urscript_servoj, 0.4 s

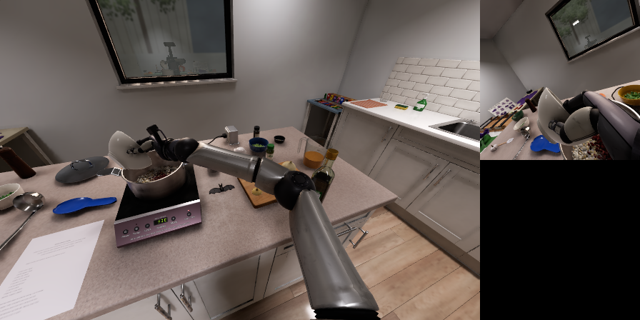R joints 100 20 90 73 -96 -18 98, 642 154 1203, 5 97 -22, 100 -6 -3, 0, tips 13 32 102, 17 45 105, 4 41 102, -10 40 101. Torso joints 776. Base. Head -19 35. Camera 135 -29 1465, 77 -26 -58, -32 -95 0
servoj([1.7462, 0.3540, 1.5756, 1.2779, -1.6757, -0.3089, 1.7039])
rq_move(255)
set_thumb([0.013, 0.032, 0.102])
set_index([0.017, 0.045, 0.105])
set_middle([0.004, 0.041, 0.102])
set_ring([-0.010, 0.040, 0.101])
set_torso([0.776])
set_base([0.000, 0.000, 0.0000])
set_head([-0.3278, 0.6183])

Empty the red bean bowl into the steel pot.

servoj([1.9209, 0.2619, 1.4226, 1.3538, -2.0755, -0.4698, 1.7626])
set_thumb([0.012, 0.064, 0.083])
set_index([0.015, 0.021, 0.092])
set_middle([0.004, 0.030, 0.095])
set_ring([-0.010, 0.039, 0.100])
set_base([0.000, 0.000, -0.0001])
